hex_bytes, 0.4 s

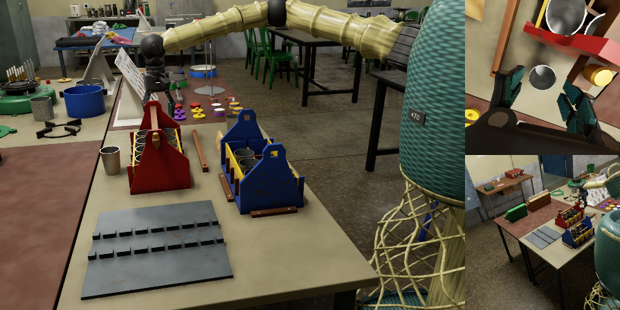R -266 418 1313, 0 100 1, -94 0 -34, 72. Base. Camera 1337, -1 41 91, 100 1 0

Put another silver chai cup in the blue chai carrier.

81480195A7FD8048215AD800800800
